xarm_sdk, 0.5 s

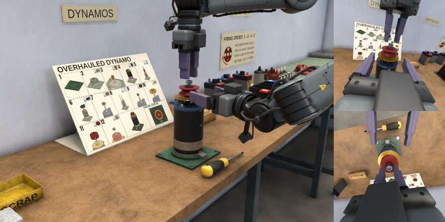R 510 -131 256, 0 0 -100, 64 77 0, 27. L 465 -71 209, 59 -80 1, -80 -59 0, 80. Base. Camera 562 771 427, 1 -95 -30, -100 -1 -1
right.set_servo_cartesian([510.0, -131.3, 255.5, 180.0, -0.1, 140.0])
right.set_gripper_position(244)
left.set_servo_cartesian([465.3, -70.8, 209.4, 5.1, -89.6, 121.4])
left.set_gripper_position(721)
base.move(0.0, 0.0, 0.0)

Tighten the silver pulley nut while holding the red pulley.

right.set_servo_cartesian([509.4, -130.8, 253.7, 180.0, 0.0, 153.7])
left.set_servo_cartesian([468.9, -77.1, 208.3, 91.4, -89.8, 35.1])
base.move(-0.1, 0.0, 0.0)
